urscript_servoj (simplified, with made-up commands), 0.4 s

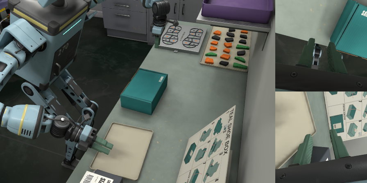R joints 70 86 -74 111 -10 -19 6, 547 -460 907, 90 10 -42, 41 4 91, 35. L joints 144 28 -125 85 122 -77 47, 548 195 1018, -7 0 -100, 6 -100 0, 26. Torso joints 428. Base. Camera 904 -1005 1751, -28 70 -65, 94 35 -3
right: servoj([1.2183, 1.4977, -1.2848, 1.9286, -0.1824, -0.3301, 0.1101])
right: rq_move(175)
left: servoj([2.5128, 0.4915, -2.1884, 1.4859, 2.1243, -1.3383, 0.8248])
left: rq_move(195)
set_torso([0.428])
set_base([0.000, 0.000, 0.0000])

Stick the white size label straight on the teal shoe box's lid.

right: servoj([1.2120, 1.5015, -1.2824, 1.9248, -0.2032, -0.3238, 0.1340])
left: servoj([2.5162, 0.4852, -2.1873, 1.4902, 2.1247, -1.3386, 0.8335])
set_base([-0.002, -0.006, -0.0066])
